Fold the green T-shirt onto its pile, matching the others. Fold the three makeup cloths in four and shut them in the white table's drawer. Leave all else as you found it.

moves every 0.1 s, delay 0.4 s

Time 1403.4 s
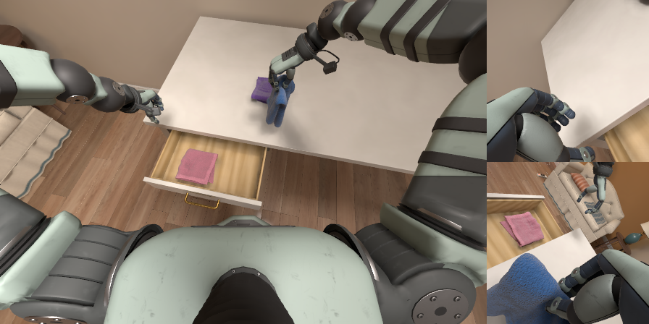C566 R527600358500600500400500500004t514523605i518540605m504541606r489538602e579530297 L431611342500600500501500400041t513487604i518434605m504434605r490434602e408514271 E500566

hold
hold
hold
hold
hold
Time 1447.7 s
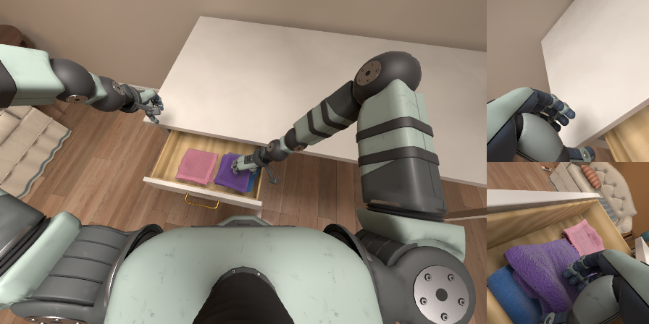C566 R502662310500600500400500506049t512508604i518570605m504570605r489570602e560553310 L431611342500600500501500400041t513487604i518434605m504434605r490434602e408514271 E500566

hold
hold
hold
R500500499
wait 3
R502497498500500499500
R504493498
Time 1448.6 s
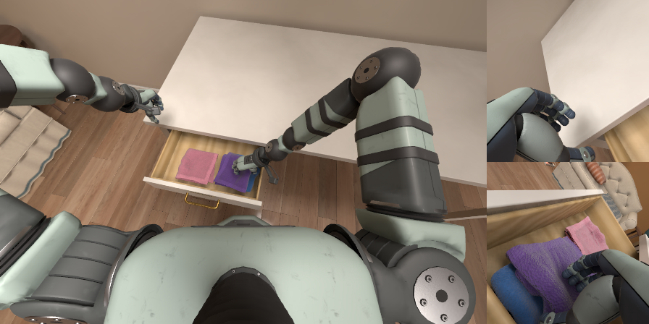C566 R503662310503600500400503507048t512509605i518570605m504570605r489570602e559552310 L431611342500600500501500400041t513487604i518434605m504434605r490434602e409514271 E500566

R505489498500501498500
R505486498
R504484497499501499500
R504484498
R503484499500502500500
R503483500501502501500
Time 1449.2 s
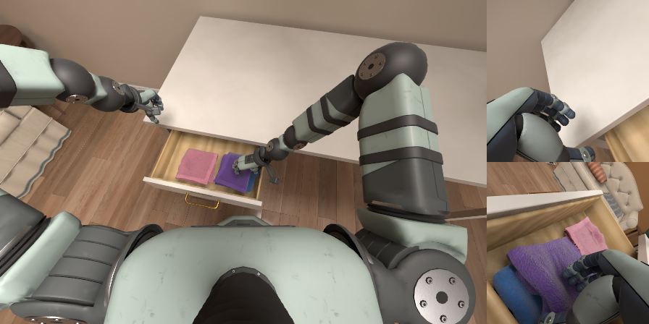C566 R504659310505600500400505507048t512509605i518570605m504570605r489570602e560547309 L431611342500600500501500400041t513487604i518434605m504434605r490434602e408514271 E500566

R502483500501502502500
R502484500
R502484501500502502500
R502484500500503502500
R502484501500503501500
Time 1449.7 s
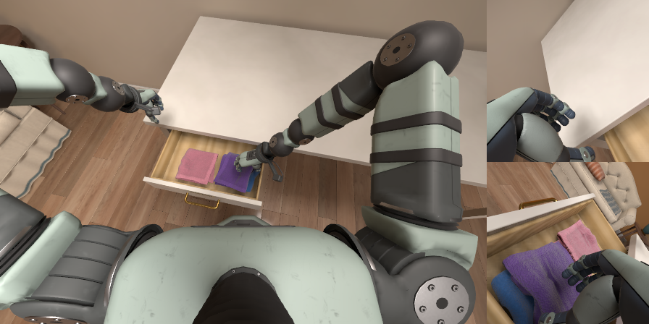C566 R506650309505600500401505510048t512509605i518570605m504570605r489570602e563539306 L431611342500600500501500400041t513487604i518434605m504434605r490434602e409514271 E500566

R502484501500503501500
R502484502500504501500
R503484502500504501500
R502487501500502501500
R501491501500501501500
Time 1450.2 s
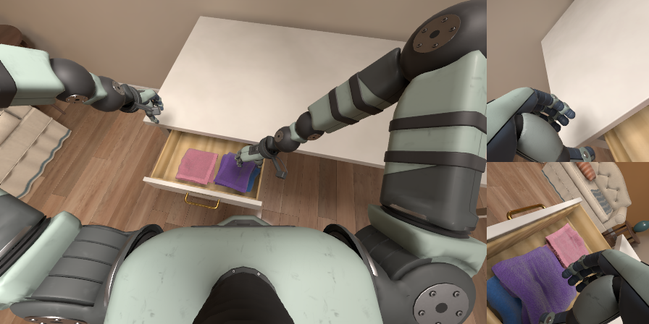C566 R506641310502600500401502516048t512509605i518570605m504570605r489570602e566532302 L431611342500600500501500400041t513487604i518434605m504434605r490434602e408514271 E500566

R501495501500501501500
hold
R501500499
hold
B499500500
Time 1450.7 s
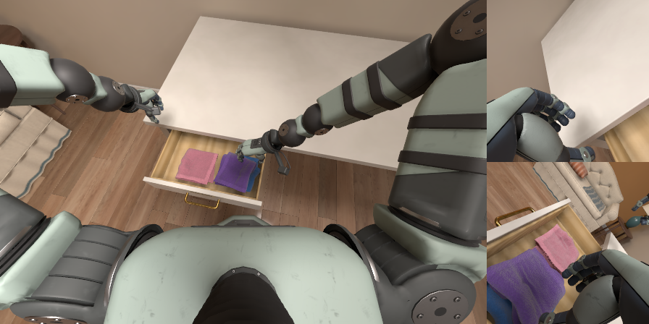C566 R507635312500600500402500520048t512509605i518570605m504570605r489570602e568528299 L431611342500600500501500400041t513487604i518434605m504434605r490434602e408514271 E500566

B492500500
B479500500
R500498496501500500500 B465500500
R500497494 B453500501
B444500501
B441500500
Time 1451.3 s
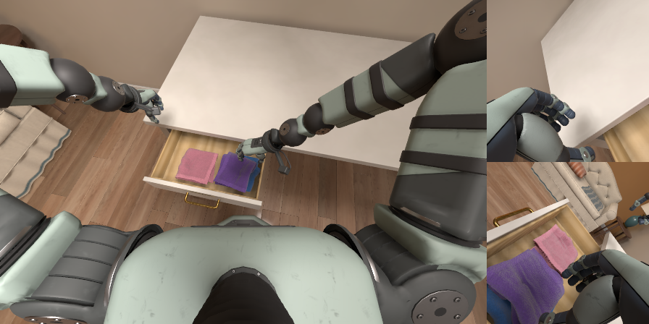C567 R507635311500600499402500520048t512509605i518570605m504570605r489570602e569528295 L431611342500600499501499400041t513487604i518434605m504434605r490434602e408514267 E500566

B442500500
B448500500
B457500500
B470500500
B483500500
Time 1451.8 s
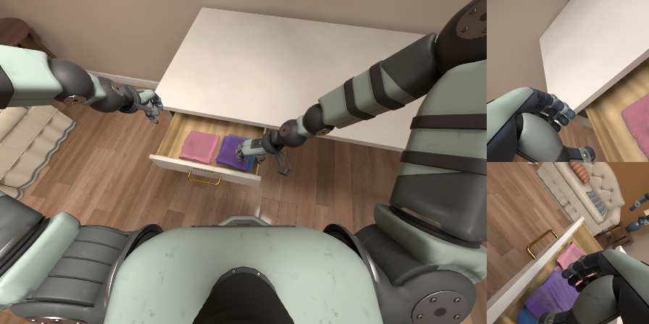C566 R507635312500600500402500520048t512509605i518570605m504570605r489570602e568528296 L431611342500600500501500400041t513487604i518434605m504434605r490434602e408514268 E500566

hold
hold
hold
hold
hold
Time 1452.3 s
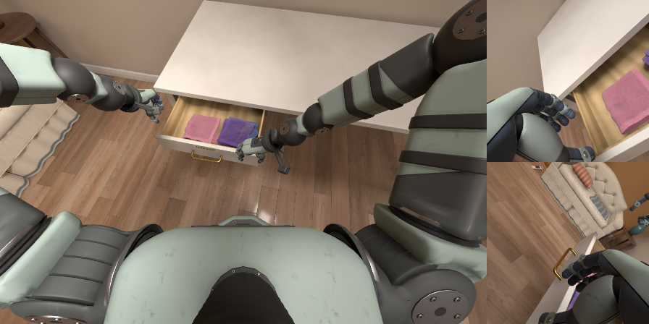C566 R507635313500600500402500520048t512509605i518570605m504570605r489570602e568528301 L431611343500600500501500400041t513487604i518434605m504434605r490434602e409515273 E500566

hold
hold
hold
L505505497501501500500t500498500i500502500m500501500r500502500
L510510493502502500500t500495500i500505500m500504500r500505500
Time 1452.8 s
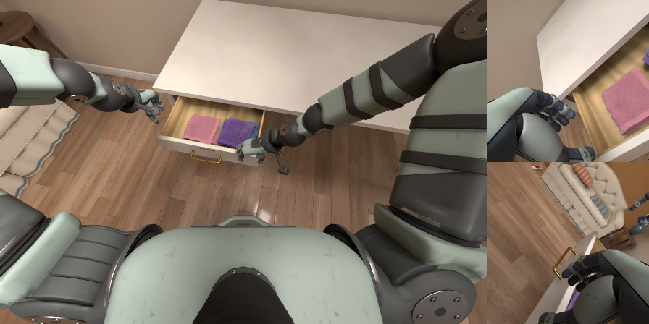C566 R507635312500600500402500520048t512509605i518570605m504570605r489570602e568528299 L431611342500600500501500400041t513487604i518434605m504434605r490434602e408514271 E500566

L514516490502503500500i500505500
L518521488503504500500t500496500i500505500m500504500r500505500
L520523488504504500500t500496500m500504500
L520523487504504500500t500493499i500504499m500502500
L519523486503504500500t499500500i500501500
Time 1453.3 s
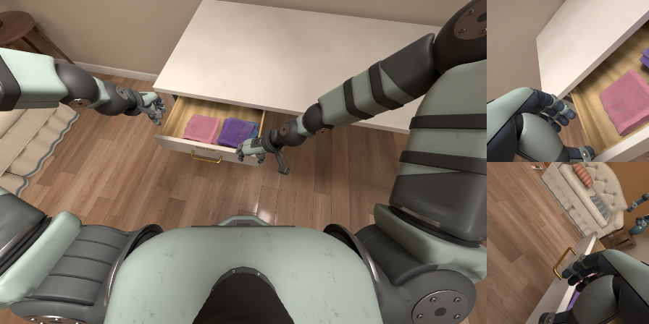C566 R507635312500600500402500520048t512509605i518570605m504570605r489570602e568528299 L434614341500600502499502400035t513485604i518437605m504436605r490437602e409516273 E500566

L519523486503504500500t500499500i500501500
L519522486504504500500t501490498i500507499m500504500
L520522486504504499500t500500501i500499500m500501500
L520522485504503499500
L519523485504503499500t499506501i500496501
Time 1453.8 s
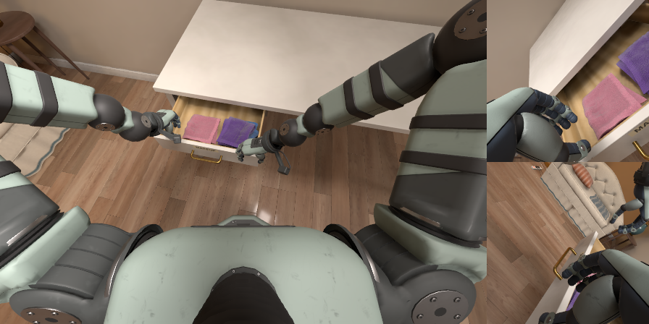C566 R507635312500600500402500520048t512509605i518570605m504570605r489570602e568528299 L444627334501600508491508401026t513479604i518442605m504440605r490440602e411523284 E500566

L518524487505504499500
L516526488505504499500
L511528491504503499500
L508529494
L505523497501501500500
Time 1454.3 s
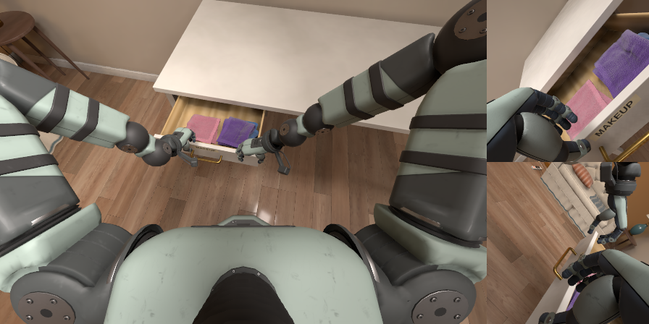C566 R507635312500600500402500520048t512509605i518570605m504570605r489570602e568528299 L455640327503599515485515402026t513479605i518442605m504441605r490440602e412538295 E500566

L504517498501502500500
L501509498
hold
hold
hold
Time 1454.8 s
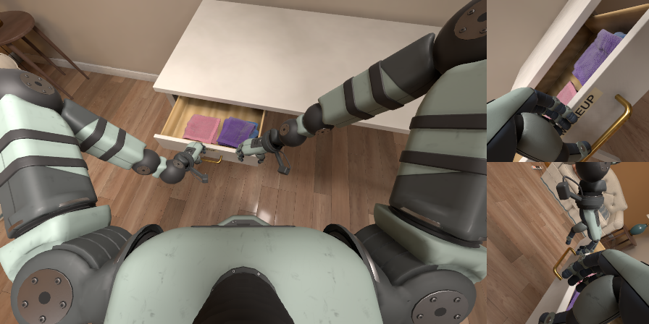C566 R507635312500600500402500520048t512509605i518570605m504570605r489570602e569528298 L460655324504598520481520404027t513480605i518442606m504441605r490440602e411557301 E500566

L501503500501500500500
L501507500502500500500
L501511501503500499500
L502513502503500499500
L502514502503500499500
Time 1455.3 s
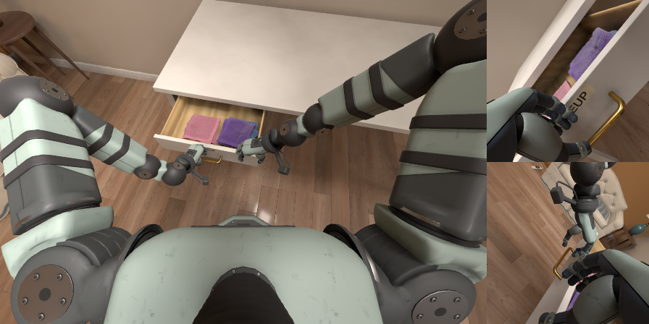C566 R507635312500600500402500520048t512509605i518570605m504570605r489570602e568528299 L460656324504598520480520404027t513480605i518442606m504441605r490440602e411558302 E500566

L501514501504500499500
L501515501504500500500
L502516502503500500500e506523501
L502512503503500499500m499499501e504518500
L501509502
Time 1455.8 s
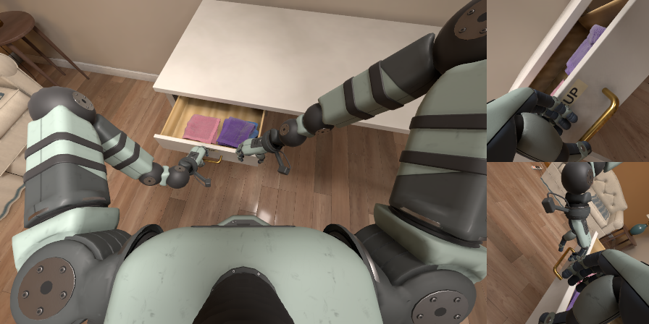C566 R507635312500600500402500520048t512509605i518570605m504570605r489570602e568528299 L460664326506596526480527406026t513480605i518442606m504442605r490440602e416570305 E500566

L501505501m499497501
Lm500496501
Lm500495500
hold
Lt500498500i500503500m500501500r500501500
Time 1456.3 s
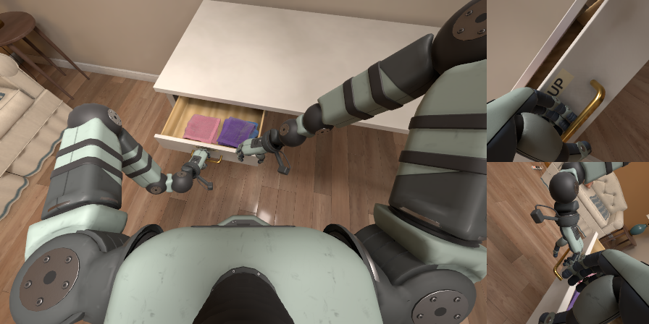C566 R507635312500600500402500520048t512509605i518570605m504570605r489570602e568528299 L461670327507595530481531407025t513480604i518442606m503444605r490440602e420579306 E500566

Lt500495500i500506500m500504500r500505500
Lt500495500i500506500
Lt500495500i500506500m500505500r500505500
Lt500496500i500506500m500504501r500505500
Lt500496500i500506500m500504501r500505500
L500499498t500496500i500507500m500505500r500505500
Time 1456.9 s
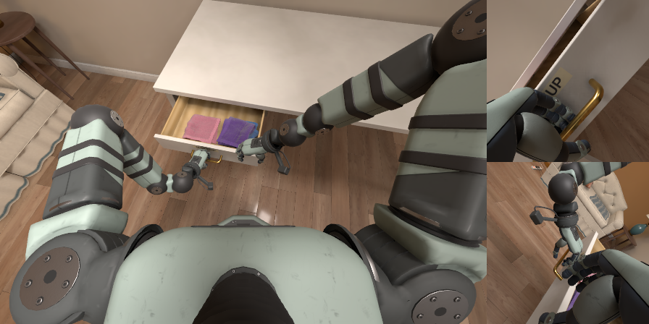C566 R507635312500600500402500520048t512509605i518570605m504570605r489570602e568528299 L461670327506595530481531407016t513476604i518447606m503448605r490445602e420579306 E500566

Lt500495500i500507500m500506500r500505500
Lt500495500i500505499m500506499r500505500
Lt500495500i500502499r500505500
Lt500495500i499503499r500505500
R500499498 Lt500495500
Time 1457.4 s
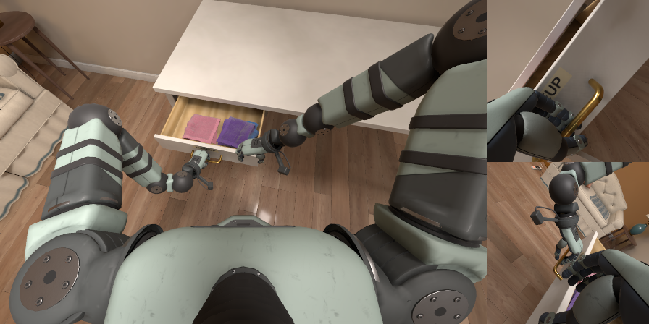C566 R507635312500600500402500520048t512509605i518570605m504570605r489570602e568528299 L461670327507595530481530407005t513471605i518453607m503454606r490451602e419578306 E500566

Lt501489496i499513496m500503499r500506500
Lt503477489i498521492m501506497r500504498
Lt504469481i497526487m501509495r501506497
Lr501506497
Li497523488m500506496r501505498
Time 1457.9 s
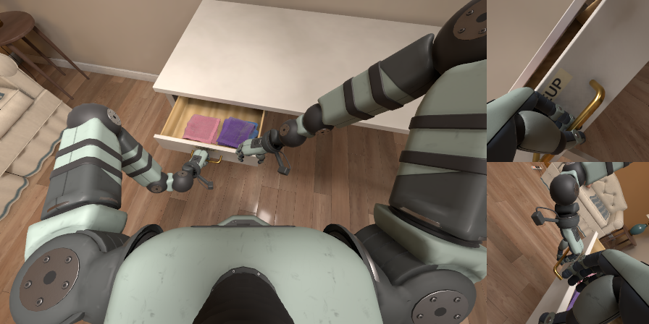C566 R507635311500600500402500520048t512509605i518570605m504570605r489570602e568528298 L461670327507595530481530407000t513466605i518453607m503458605r489456603e419578305 E500566

Lt503472484i497522489m500505497
hold
hold
L500498499501500500500
L501498503502500500500
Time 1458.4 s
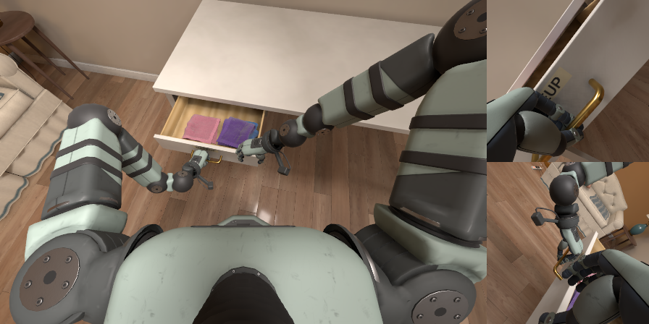C566 R507635311500600500402500520048t512509605i518570605m504570605r489570602e568528298 L461670327507595530481530407000t513464603i518456606m502462603r489459602e419578305 E500566

L502498509503499500500
L503498514503499500500
L504497518504500499500t504470483i498519490
L504497519504500499500
L504497519504500499500
L503497518503500499500
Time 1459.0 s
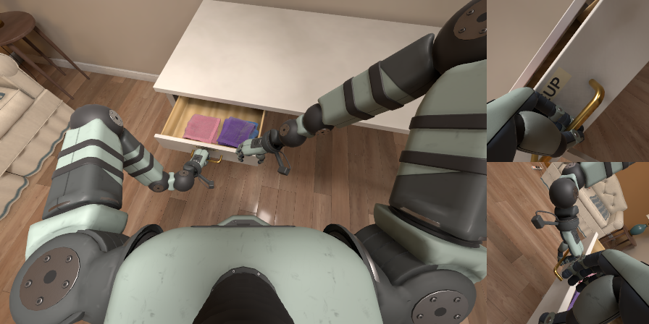C566 R507635312500600500402500520048t512509605i518570605m504570605r489570602e568528299 L462670331507594532481533407000t513466604i518459605m503464602r490462601e420579306 E500566

L503497518503500500500
L503496518504499500500
L504496518504499499500
L504497519504500499500r500500501
L503497519504500499500
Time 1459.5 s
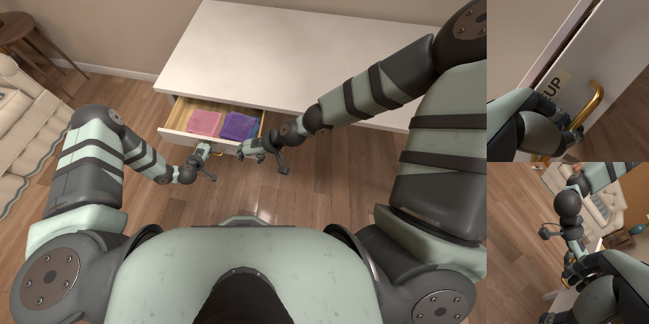C566 R507635312500600500402500520048t512509605i518570605m504570605r489570602e568528299 L464671339508593537481538409000t513465604i518459605m503464602r490462600e420579306 E500566

L503496518504500499500i498518491r500501499
L503496518504500499500r500502499
L503497519504500499500e499504499
L503497519
L503497519503500500500
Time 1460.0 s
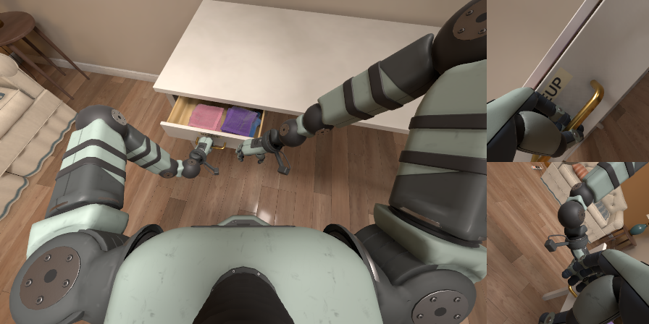C566 R507635312500600500402500520048t512509605i518570605m504570605r489570602e568528299 L465670347509590543482544412000t513465603i518459605m503464602r490463601e422580307 E500566

L503496519504500499500t504472484
L503497519504499499500r501501499
L503497519504499500500
L503497519503500500500
L503497519502500499500
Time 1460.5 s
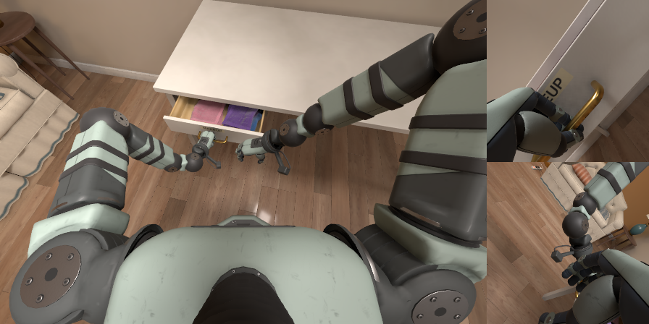C566 R507635312500600500402500520048t512509605i518570605m504570605r489570602e568528299 L467670355510587547482549414000t513464603i518459605m503464602r490464601e423582307 E500566

L503497519502500499500r499500500
L503497519502500500500
L503497519502500500500
L502497519502500500500r500501500
L502497519502500500500
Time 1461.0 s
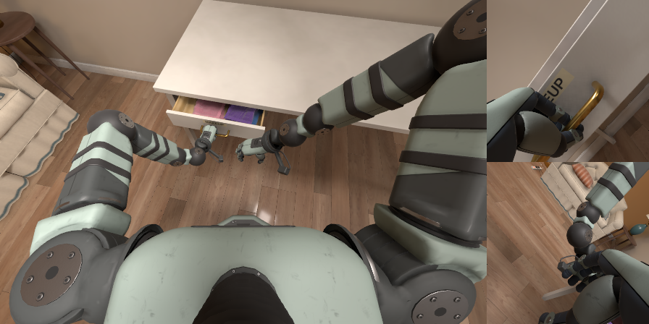C566 R507635312500600500402500520048t512509605i518570605m504570605r489570602e568528299 L469670364511585551483552416000t513464603i518459605m503464602r491464600e424584307 E500566

L502497519502499499500
L502497519502499499500r501501500
L502497519503500500500
L502497519
L502497516r500501499
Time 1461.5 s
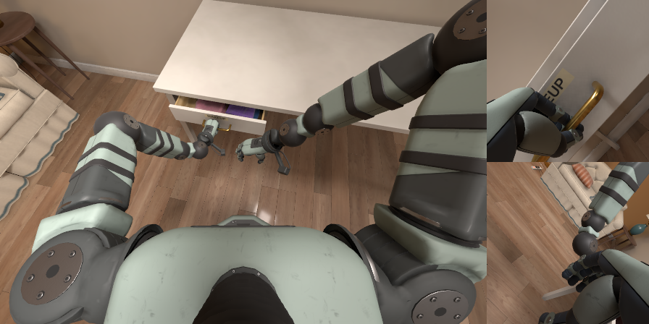C566 R507635312500600500402500520048t512509605i518570605m504570605r489570602e568528299 L470670372511584553483554418000t512464603i518459605m503464602r490464600e427586307 E500566

L501497512501499500500
L500496508
Lt505473485
hold
hold
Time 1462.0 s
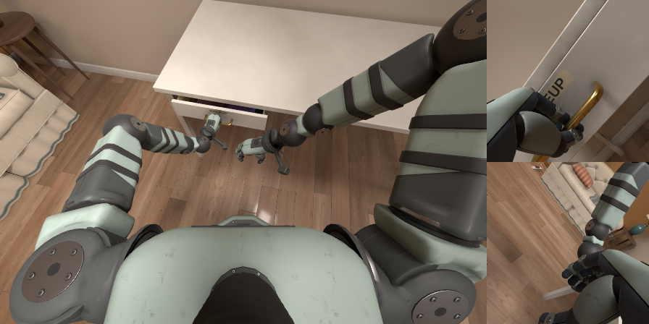C566 R507635312500600500402500520048t512509605i518570605m504570605r489570602e568528299 L472670379511583555483556419000t512464603i518459605m503464602r491465600e429588307 E500566

L499496506
L500497509
L500497511
L501496512m501504498
L501496512501500500500
L500497512
L500497512
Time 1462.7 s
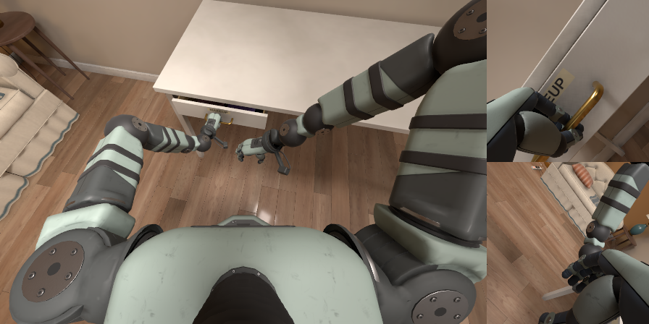C566 R507635312500600500402500520048t512509605i518570605m504570605r489570602e568528299 L472670380511583555483556419000t513464603i518459605m503464602r490465600e430589307 E500566

L501496512
L501496511
L500496510
hold
hold
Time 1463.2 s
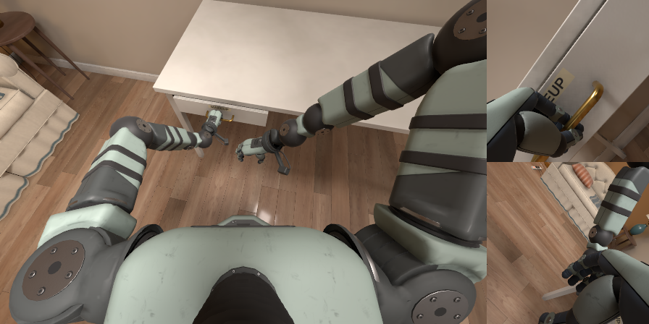C566 R507635312500600500402500520048t512509605i518570605m504570605r489570602e568528299 L473670385511582556483557419000t513464603i518459605m503464602r490465600e432591307 E500566

hold
L499496506
L500496507
hold
L499496505
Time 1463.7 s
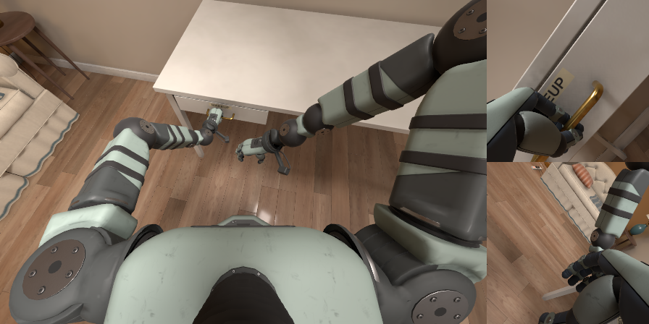C566 R507635312500600500402500520048t512509605i518570605m504570605r489570602e568528299 L474670387511582556483557419000t513463603i518459605m503464602r490465600e433591307 E500566

hold
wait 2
L499496506
L500496507
hold
Lt505472484i497520489
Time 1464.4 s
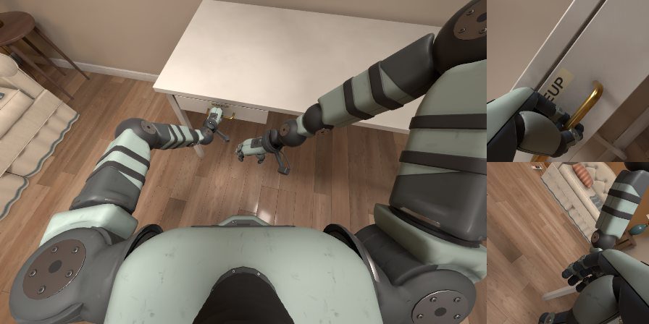C566 R507635312500600500402500520048t512509605i518570605m504570605r489570602e568528299 L474670388511582556483557419000t513463603i518459605m503464602r490465600e434592307 E500566

hold
L500492504
hold
L501492506
L501492507
L501492507
hold
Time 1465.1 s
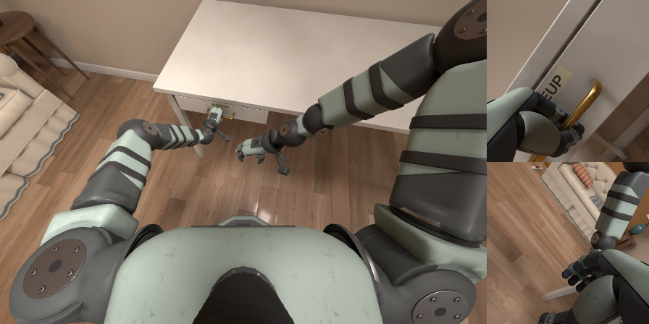C566 R507635311500600500402500520048t512509605i518570605m504570605r489570602e568528298 L474671388511582555483557419000t512463603i518461605m503464603r490465600e435592306 E500566

hold
hold
hold
hold
L501491507
L501491509
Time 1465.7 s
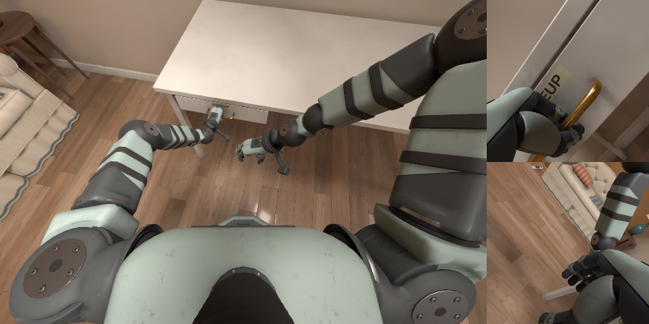C566 R507635311500600500402500520048t512509605i518570605m504570605r489570602e568528299 L474671389511582556483557419000t512463603i518461604m503464603r490465600e435593306 E500566

Lt503479489i498514493m500502499r500499501
Lt502487494i499509496m500499500r500498501
L501490507t501495498i500504499m500497502r499497502
Lt500500499i500501500m500496503r499497502
Lt500493498i498501500m500497502r499498501
Lt501486494i498505497m500499500r500500499
L501493502t500491497i499502499m499494501r500496500
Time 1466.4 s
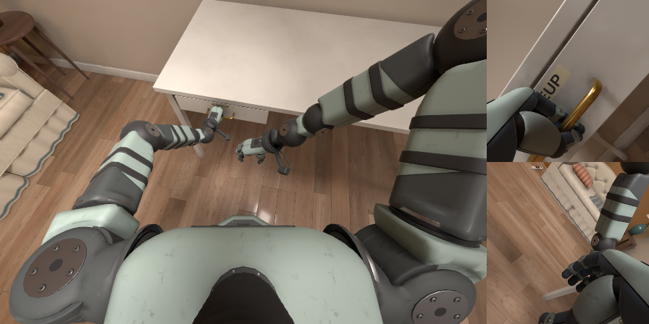C566 R507635311500600500402500520048t512509605i518570605m504570605r489570602e568528299 L474671390511582556483557420000t512465603i521463604m503464603r490464601e436594306 E500566

L500493500t500503500i500490502m499486503r500490501e495499500
L500494499t500512501i499481502m499482503r499482501
L500494498t500514501i500481502m499481503r500487500
L500494498t500511501i499486499m500482502r500491500
L500496499t500505501i499493499m500484501r500492500
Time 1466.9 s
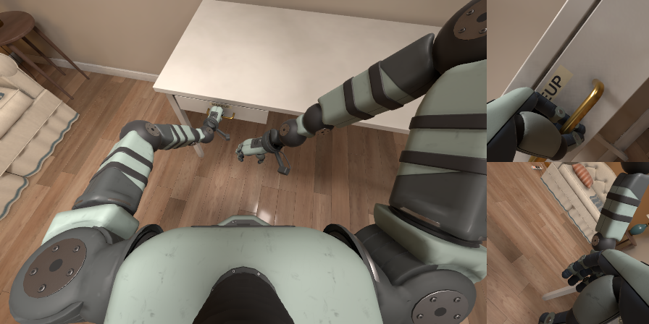C566 R507635311500600500402500520048t512509605i518570605m504570605r489570602e568528298 L474671389511582556483557420000t512468603i519459605m503462603r489456602e435593306 E500566

L500497499t500501500i499496499m501481501r500491500
L500497498m501481501r500492500
L500496497m501482502r500493501
L500496497m501484502r500498501
L500496497m501487502r500502500
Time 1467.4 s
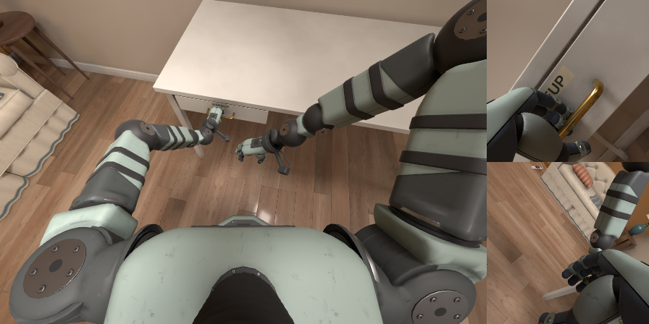C566 R507635311500600500402500520048t512509605i518570605m504570605r489570602e568528299 L473671387511582556484557419023t512480605i518442605m503448603r489443601e433592306 E500566

L500497498m500490502r500504500
L500498499m500493503
Lm500495503r500502500
Li500501500m499497502
Lm499499501
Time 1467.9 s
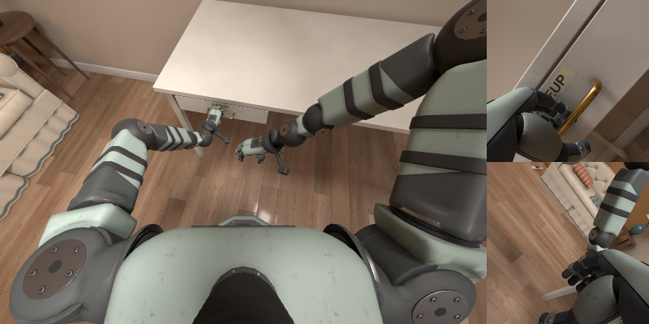C566 R507635311500600500402500520048t512509605i518570605m504570605r489570602e568528299 L473671385511582556483557420029t512480604i518441605m504436604r489439602e432591306 E500566

L501498500m499501500
L500496498m499502500
L499493496m499503500
L499490494m500505499
L498488492m500505499
L498488491
L499487491
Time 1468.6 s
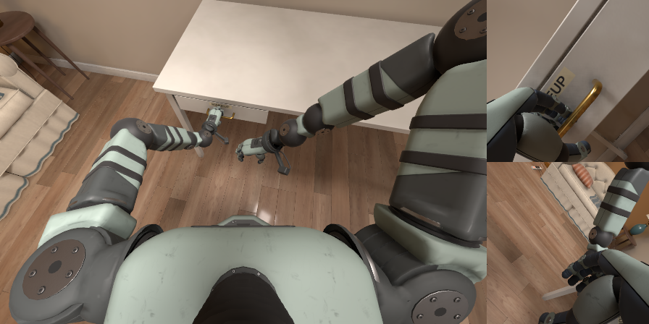C566 R507635311500600500402500520048t512509605i518570605m504570605r489570602e568528298 L473670384511582556483557420028t512480604i518442605m503436606r489441602e431590306 E500566

L499488491
L499488491
L499490493
L499493495
L499496497
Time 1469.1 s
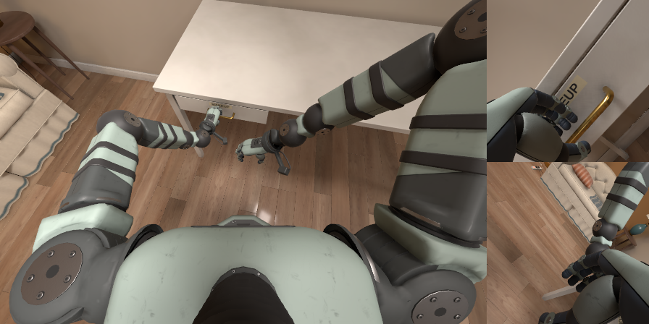C566 R507635311500600500402500520048t512509605i518570605m504570605r489570602e568528298 L472664380511582556483557420026t512480604i518442605m503441606r489441602e427583307 E500566

L500498498
hold
hold
R501499499500501500500t500498500i500502500m500502500r500502500 L500497496499500500500t500503501i500497501m500498500r500497500
R503498498500503500500t500495500i500505500m500505500r500506500 L499494493498500500500t500506501i500493501m500494500r500494500
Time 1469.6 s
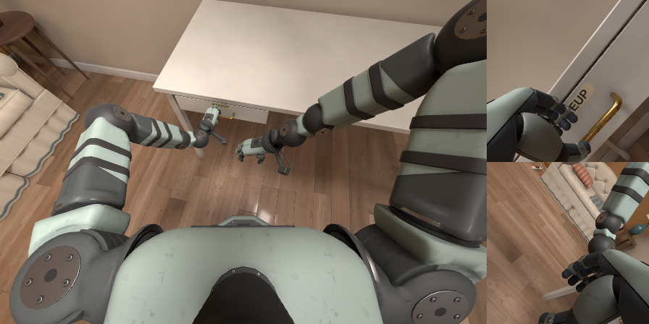C566 R507635311500600500402500520048t512509605i518570605m504570605r489570602e568528298 L471660378511582556483557420026t512480604i518442605m503441606r489441602e425580307 E500566

R504497498500504500500t500491500i500508500m500508500r500509500 L497491490498500500500t500509500i500490500m500491500r500491500
R505497497500505500500t500489500i500510500m500510500r500511500 L495490487497499501500t500511500i500489500m500489500r500489500
R506497497500506500500t501488500i500511500m500511500r500511500 L495489485496499501500t500512500i500489500m500489500r500489500
R506497498500506500500t501489499i500511499m500512500r500508500 L495489485496500500500t500512500i500489500m500489500r500488500
R505497498500506500500i500508499r500507500 L495489486496500501500t500512500i500489500m500489500r500489500
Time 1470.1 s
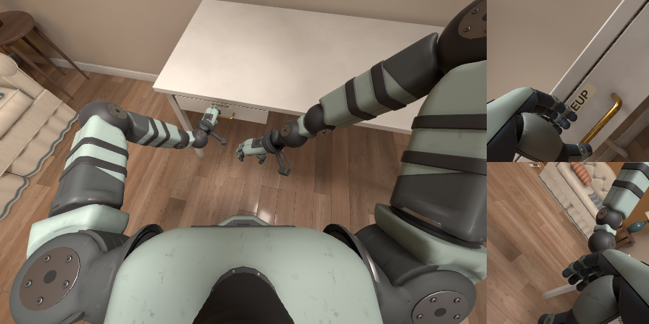C566 R508634311500600500403500524057t512505605i518574605m504574605r489575602e569527298 L471658375511583554483555418036t512485605i518436606m503436606r489436602e423577307 E500566

R505497497500505500500t500496499r500505500 L495489486496499501500t501512500i500490500m500488500r500489500e485490494
R506497498500505500500 L495489486496499501500t501511498i500491499m500488499r500490500e486490493
R506496498500506500500 L494489486495499501500t500508498i500492498
R506496498500506500500 L494488487495499501500r500495500
R506497498501506500500 L494489487495499501500
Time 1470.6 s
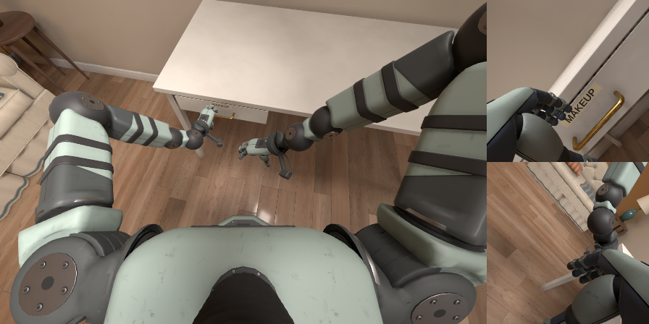C566 R511633310500600500406500534080t513491604i518589604m504589606r489589602e571525296 L468652368509587548484549414071t512503605i518419606m503419606r489418602e416569305 E500566

R505497497500506500500 L494489487494498501500t500501500
R505497497500505500500 L494489486494498501500
R506497498500505500500 L493489487495498501500
R506497498500505500500 L493490488495498501500
R504497498500505500500 L494491490495499501500
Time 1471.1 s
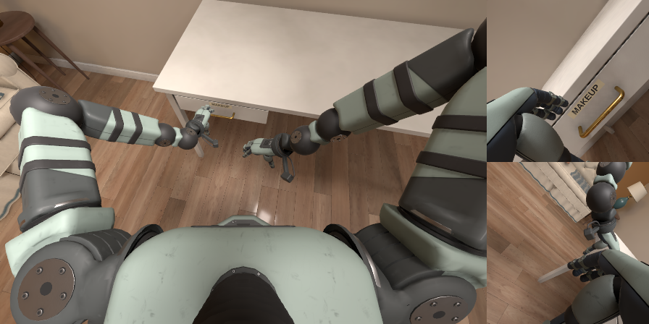C566 R514631309499600500411500545080t513489603i518589604m504589606r489590602e573523294 L464646360506592538486538409081t512511603i518411604m503411605r489410602e409562301 E500566

R503498498500504500500 L496494492
L498497496498499500500
hold
L501499500500500500500
L501499499
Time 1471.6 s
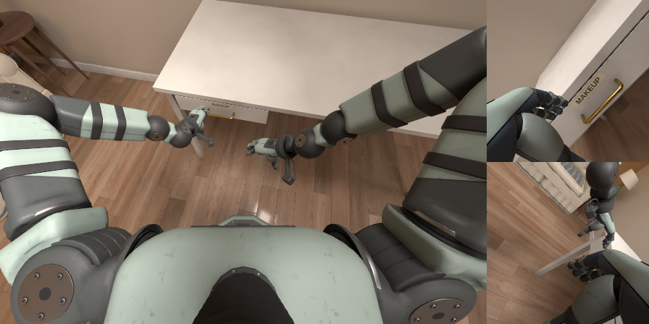C566 R516630309499600500415500552080t513489603i518589604m504589606r489590602e574522292 L461643355504595531487532406081t512511603i518411604m503411605r489410602e404557297 E500566

hold
hold
hold
hold
hold
hold
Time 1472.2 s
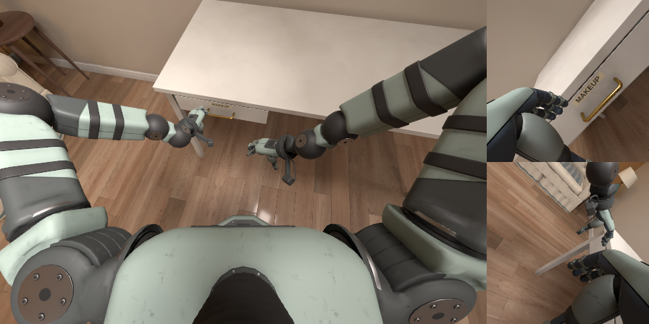C566 R516630309499600500415500552080t513489603i518589604m504589606r489590602e574521292 L461642355504595530488531406081t512511603i518411604m503411605r489410602e404557297 E500566

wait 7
E487489
E459467
E425440
E396417
E381405
E383406
E403422
E437450
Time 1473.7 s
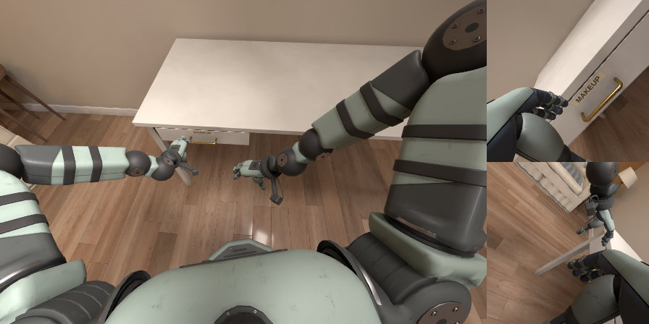C554 R496634307500600500404500529080t513489603i518589604m504589606r489590602e557525305 L431646337496595530512531406081t512511603i518411604m503411605r489410602e391561266 E485554

hold
hold
hold
hold
hold
